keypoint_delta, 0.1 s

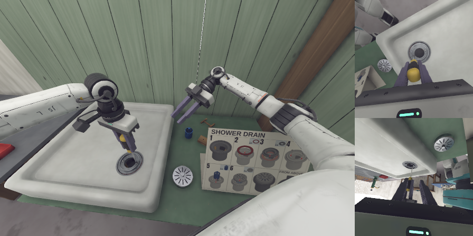R -2 351 388, -69 55 -47, 58 3 -82, 40. L -193 402 274, -1 100 1, -92 -1 40, 29. Base. Head -25 42. Camera 622, 0 67 74, 100 0 0

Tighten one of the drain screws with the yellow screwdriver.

R500500500500501501500501501 L500503500527500489474500511 B500500500 E501500
